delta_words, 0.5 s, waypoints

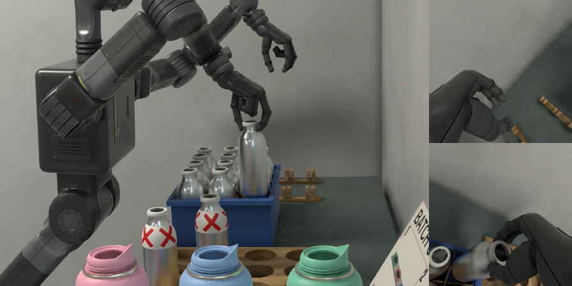R 73 318 1675, 3 100 -1, 92 -4 -39, 30, tips 15 22 124, 24 67 126, 6 67 125, -10 42 56, -22 41 51. L 178 231 2109, 0 100 0, -92 0 39, 26, tips 15 -27 124, 21 -68 126, 4 -67 125, -9 -33 67, -20 -33 62. Base. Camera 1384, -1 21 98, 100 5 0

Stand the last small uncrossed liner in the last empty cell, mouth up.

R down 93 tipaway 1 tipleft 2 close 14t501513497i499491498m500493498r501499500l501499502 L right 0 tipaway 0 close 1t501499499i500500500m500501499r499500501l500500500 B500500500
